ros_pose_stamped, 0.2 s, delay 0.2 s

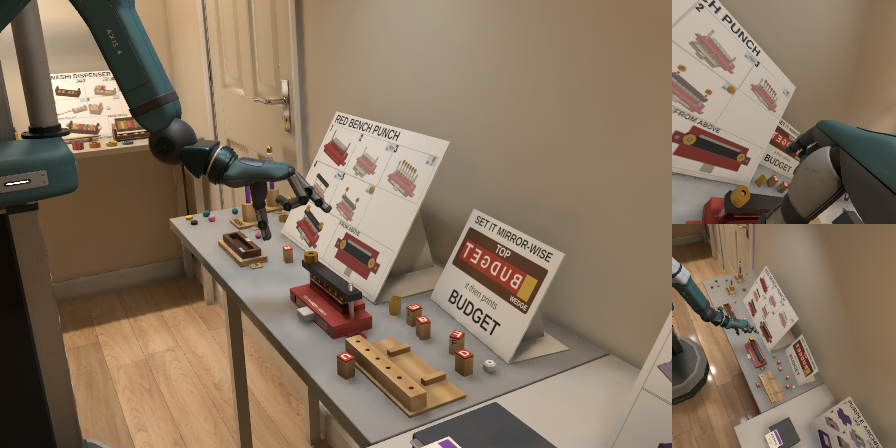R 387 505 148, 24 36 -90, 51 74 43, 70, tips 15 -12 123, 16 103 125, 6 43 74. Base. Camera 1293 102 474, -84 44 -32, 48 88 -3
pose: {position: {x: 0.3866, y: 0.5047, z: 0.1483}, orientation: {x: 0.288, y: 0.931, z: 0.213, w: 0.065}}
gripper: {position: 0.0703}
thumb: {thumb_x: 0.0153, thumb_y: -0.0122, thumb_z: 0.1227}
index: {index_x: 0.0158, index_y: 0.1028, index_z: 0.1247}
middle: {middle_x: 0.0058, middle_y: 0.0433, middle_z: 0.0743}
base: {forward: 0.0000, left: 0.0000, turn_left: 0.000}

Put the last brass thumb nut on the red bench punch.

pose: {position: {x: 0.3609, y: 0.5146, z: 0.1440}, orientation: {x: 0.268, y: 0.935, z: 0.224, w: 0.062}}
gripper: {position: 0.0466}
thumb: {thumb_x: 0.0153, thumb_y: 0.0053, thumb_z: 0.1248}
index: {index_x: 0.0149, index_y: 0.0887, index_z: 0.1257}
middle: {middle_x: 0.0058, middle_y: 0.0433, middle_z: 0.0742}
